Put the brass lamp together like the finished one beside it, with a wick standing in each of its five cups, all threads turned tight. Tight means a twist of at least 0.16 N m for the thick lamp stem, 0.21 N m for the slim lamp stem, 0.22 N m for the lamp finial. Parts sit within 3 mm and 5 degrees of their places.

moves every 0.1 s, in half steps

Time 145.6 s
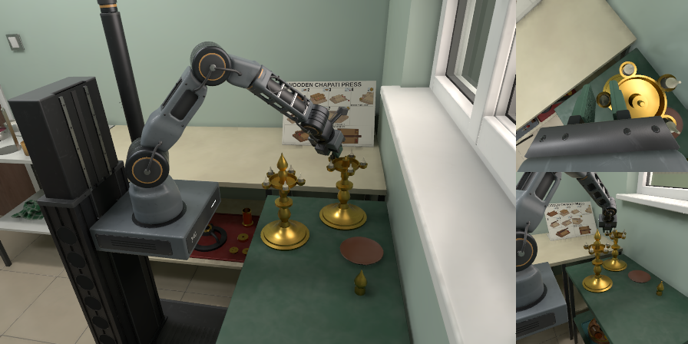C528 R551634529540577549577501436026e463547488

R500496500
R500488500
R500476498498496498500
R499466496489484494500
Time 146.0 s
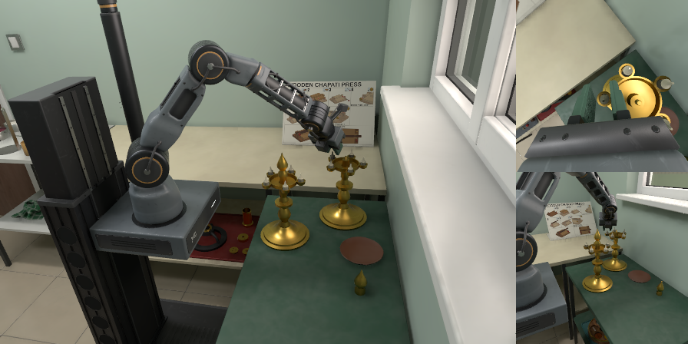C528 R551630529540577549579499439026e462546488

R498464489480472488500
R496470477471458481500
R495476458464446477500
R495482438461440479500
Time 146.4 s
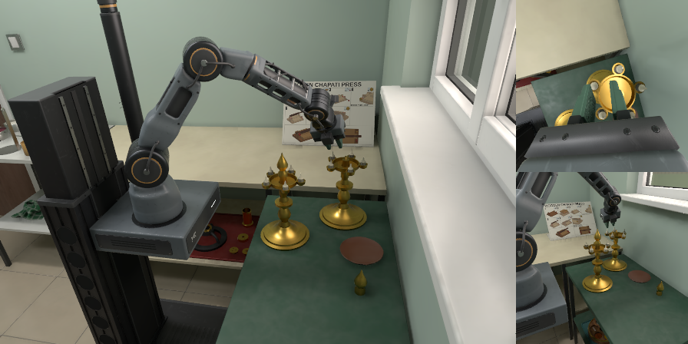C528 R550624522535583544593475472026e459543486

R494488422463440479500
R495498406465438481500
R494510399466436484521
R498524398466436484500
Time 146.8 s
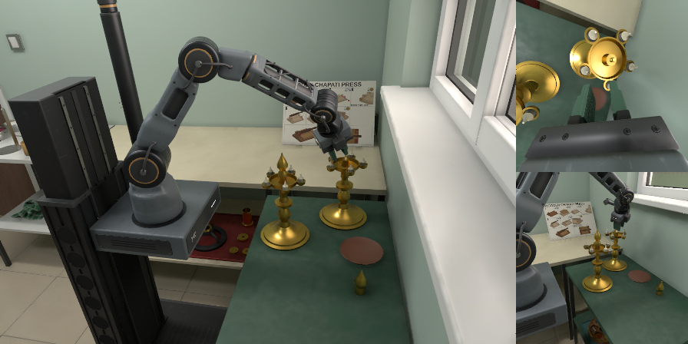C528 R549624501528589536589462526026e459542480

R502536399468436484500
R505546403470434486500
R507554406470432488500
R509560408472432489500
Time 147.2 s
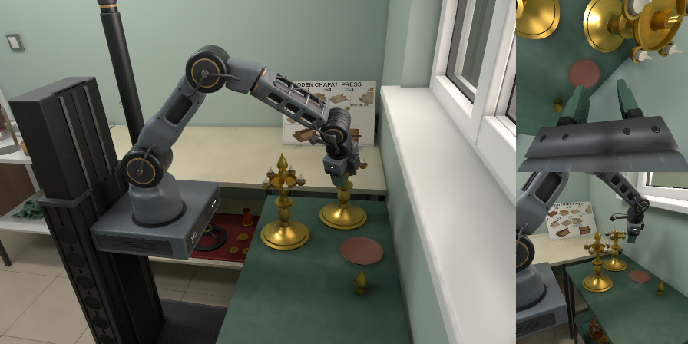C528 R550635480521594528559465573047e465547473

R508562412474432489500
R508566412473432491500
R508566412475430493500
R506564414477428494500
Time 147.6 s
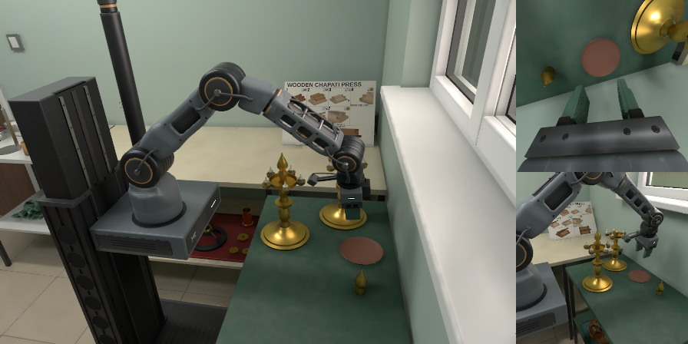C528 R552649460514597520511479597047e473556466

R503560415478430496500
R501556415478430496500
R501552419480430498500
R499546425482428501500
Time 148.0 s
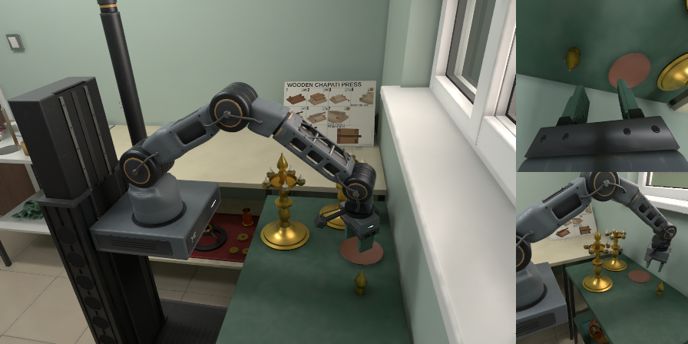C528 R552661442507599511458493591047e479566458

R498540433481428503500
R497532447483432503500
R497524463487438504500
R498516479491454504500
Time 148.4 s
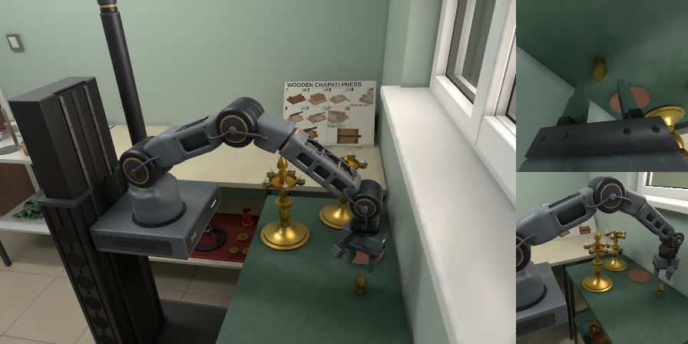C528 R552668432501600503420499561047e482574454

R500510490493470503500
R501506496496482501500
R500504500498492502500
hold
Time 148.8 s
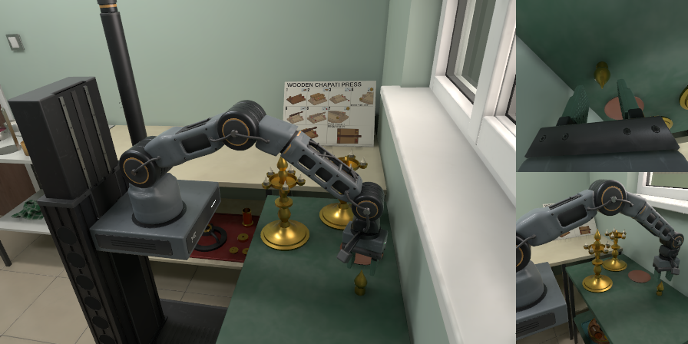C528 R552669431499600500414499551047e483576454

R500500500500500500500
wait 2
R500520500
R500540500
R500552500
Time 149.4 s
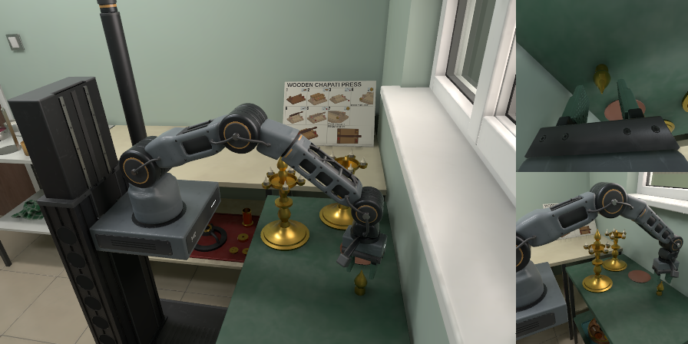C528 R552674431499600500414499551047e484579454

R500552500
R500546500
R500536500
R500522502
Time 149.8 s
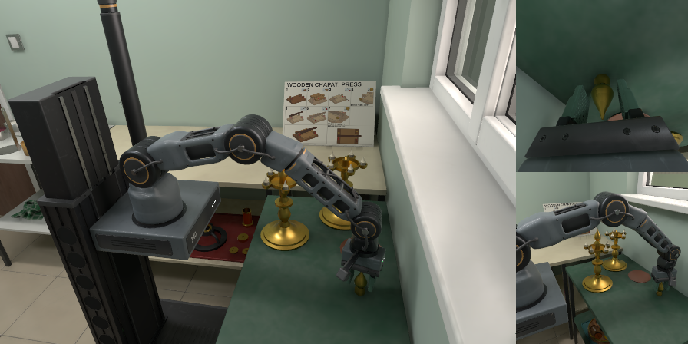C528 R552684431499600500414499551047e486585453

R500512500
hold
hold
R500498500500500500460
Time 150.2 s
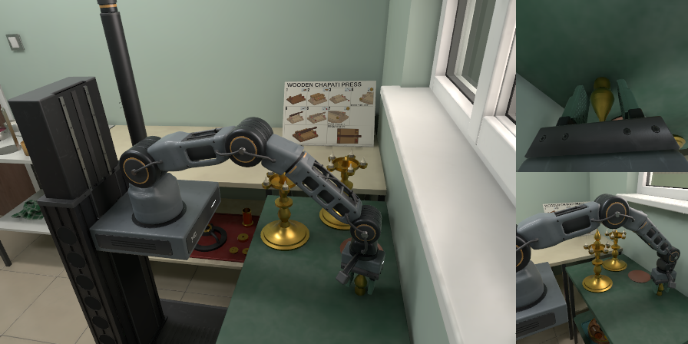C528 R552685431499600500414499551047e486586453

R500500500500500500460
R500500500500500500460
hold
hold
R500500500500500500463
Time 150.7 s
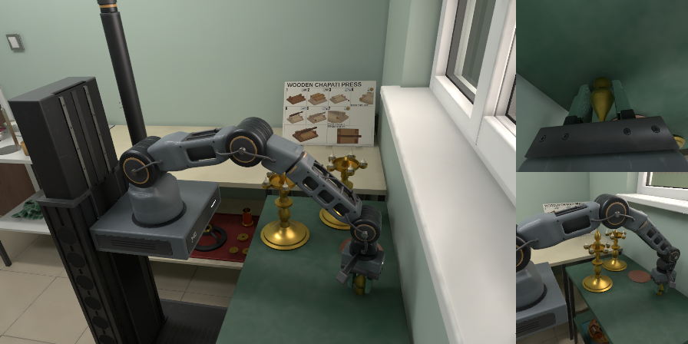C528 R552685431499600500414499551033e486586453

hold
hold
R500496502500498500500
R501478508500492500500
R501456518500486500500
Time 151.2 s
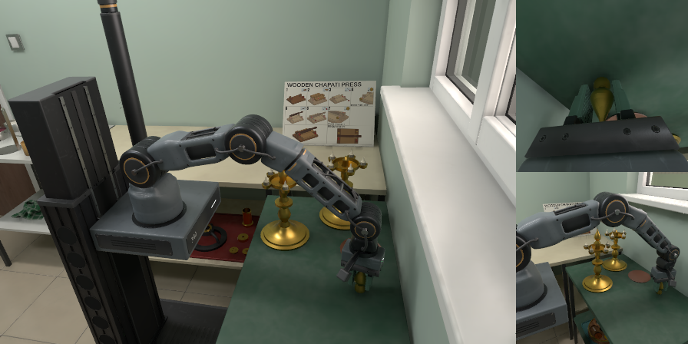C528 R552682432499600500412499547033e486585453

R501438541500480500500
R501428561500474500500
R499426573500472500500
R499428575500474500500
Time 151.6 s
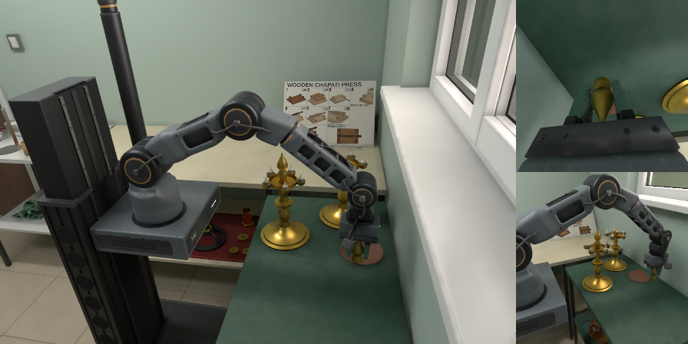C528 R552667445500600500404500530033e483573460

R498430577500474502500
R496430579502474502500
R494430578502474500500
R494430576500474500500
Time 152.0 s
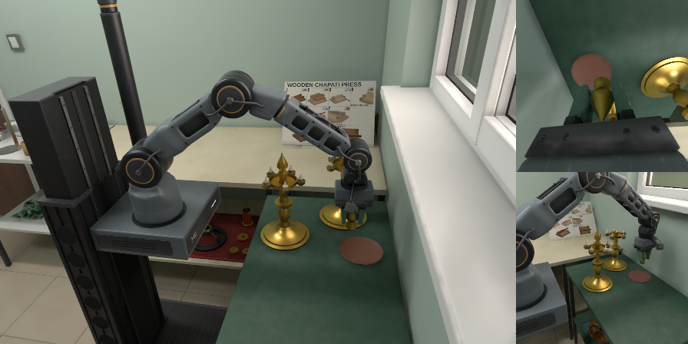C528 R551654460499600500401499513033e478562469

R494432578500474500500
R492432578500474502500
R492432578500474500500
R496434580502472500500
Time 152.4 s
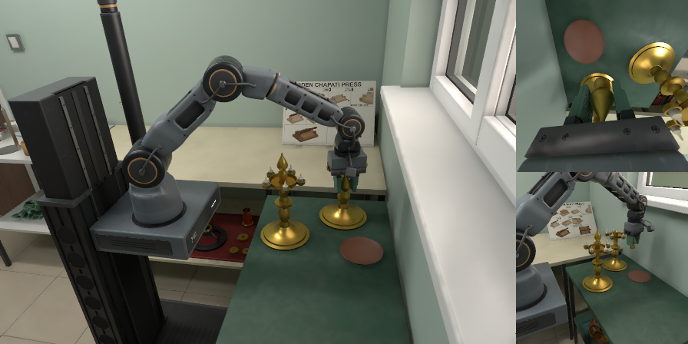C528 R549637480499600499401499490033e472554477

R499440583502470500500
R503444586500470500500
R512450590500470500500
R520460589502470500500
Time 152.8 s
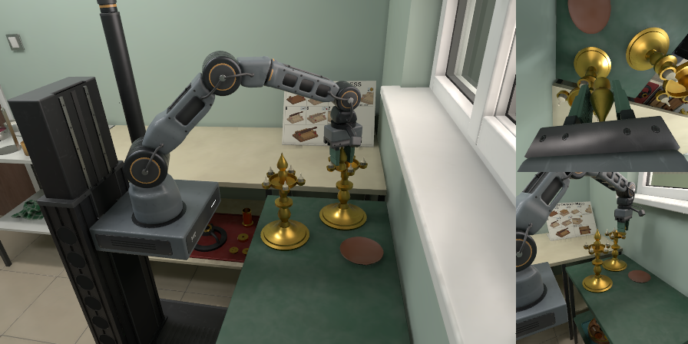C528 R551626499499600499406499467033e470552485

R527474584502470500500
R529484574500472500500
R526492556500478498500
R520500538502484498500
